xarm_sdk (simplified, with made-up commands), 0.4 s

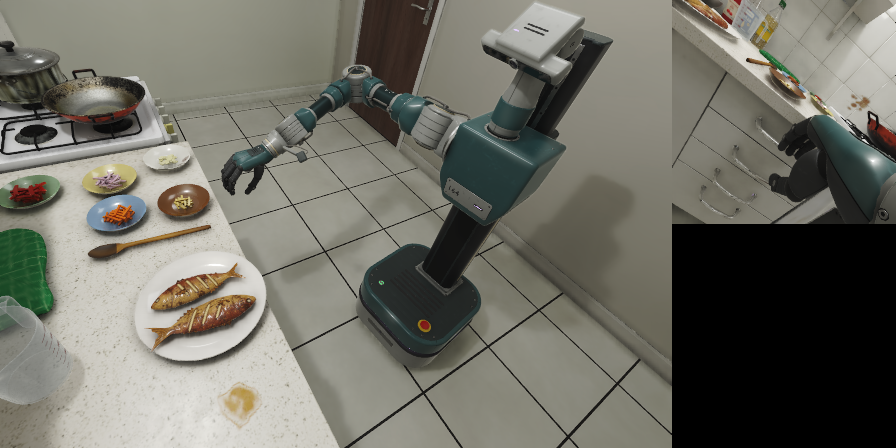R 522 -423 167, 41 -1 -91, 91 -4 41, 35, tips 15 22 124, 21 71 125, 4 72 126, -12 72 122, -28 74 109. Camera 809 250 783, -51 -49 -71, -77 62 12
arm.set_servo_cartesian([521.7, -423.4, 167.4, 155.7, -0.2, 87.8])
arm.set_gripper_position(306)
arm.move_thumb(14.8, 21.9, 124.3)
arm.move_index(20.9, 71.3, 125.1)
arm.move_middle(4.1, 71.8, 125.5)
arm.move_ring(-12.4, 72.1, 121.7)
arm.move_little(-27.6, 74.0, 109.2)

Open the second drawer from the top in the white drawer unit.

arm.set_servo_cartesian([521.9, -423.9, 131.0, 155.6, -0.2, 87.8])
arm.set_gripper_position(304)
arm.move_thumb(14.6, 22.3, 124.6)
arm.move_index(20.9, 71.4, 125.1)
arm.move_middle(4.1, 72.0, 124.8)
arm.move_ring(-12.5, 72.6, 121.8)
arm.move_little(-27.5, 73.9, 109.2)
